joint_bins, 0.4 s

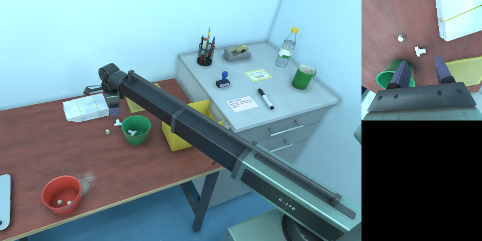R joints -27 227 238 0 -90 124, 822 390 849, 0 0 -100, 99 -12 0, 56. Torso joints 562. Base. Camera -54 516 1638, 63 -34 -70, -40 -91 8

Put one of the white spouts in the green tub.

128 128 128 128 128 128 152 97 128 128 128
